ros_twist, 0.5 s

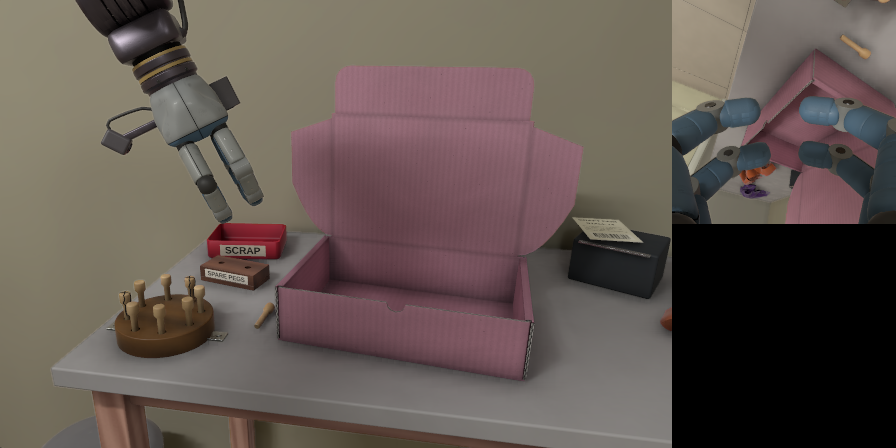R 664 -138 962, 5 -43 -90, 89 43 -15, 25, tips 18 -23 131, 18 18 131, -18 18 131, -18 -18 130. Camera 140 -336 1130, 93 17 -31, 18 -98 1

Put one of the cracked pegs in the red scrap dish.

twist: {linear: {x: 0.056, y: 0.184, z: -0.030}, angular: {x: -0.22, y: -0.31, z: -0.44}}
gripper: {position: 0.020}
thumb: {thumb_x: 0.000, thumb_y: 0.003, thumb_z: 0.000}
index: {index_x: 0.000, index_y: 0.001, index_z: -0.001}
middle: {middle_x: 0.000, middle_y: 0.001, middle_z: -0.001}
ring: {ring_x: 0.000, ring_y: -0.001, ring_z: -0.001}
